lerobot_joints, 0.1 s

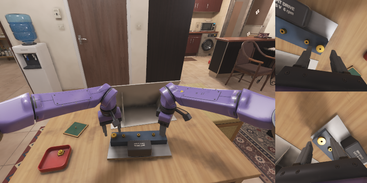R joints 124 20 49 79 103 85 134, 569 -129 95, 3 1 -100, -89 45 -3, 51. L joints 120 25 57 83 93 90 -141, 554 124 97, 3 -1 -100, -31 95 -2, 54. Torso joints 575. Base. Camera 126 0 568, 86 0 -50, 0 -100 0
{"right_j1.pos": 123.8, "right_j2.pos": 20.4, "right_j3.pos": 48.7, "right_j4.pos": 79.4, "right_j5.pos": 102.8, "right_j6.pos": 84.5, "right_j7.pos": 133.6, "right_grip.pos": 55, "left_j1.pos": 120.0, "left_j2.pos": 25.4, "left_j3.pos": 57.3, "left_j4.pos": 83.5, "left_j5.pos": 92.8, "left_j6.pos": 89.5, "left_j7.pos": -141.4, "left_grip.pos": 58, "t1.pos": 574.6, "forward.pos": 0.0, "left.pos": 0.0, "turn_left.pos": 0.0}

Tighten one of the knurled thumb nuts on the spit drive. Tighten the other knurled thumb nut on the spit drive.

{"right_j1.pos": 130.3, "right_j2.pos": 27.7, "right_j3.pos": 48.2, "right_j4.pos": 91.5, "right_j5.pos": 99.2, "right_j6.pos": 74.9, "right_j7.pos": 137.8, "right_grip.pos": 59, "left_j1.pos": 126.0, "left_j2.pos": 33.9, "left_j3.pos": 56.9, "left_j4.pos": 97.2, "left_j5.pos": 88.0, "left_j6.pos": 79.1, "left_j7.pos": -130.5, "left_grip.pos": 63, "t1.pos": 574.6, "forward.pos": 0.0, "left.pos": 0.0, "turn_left.pos": 0.0}
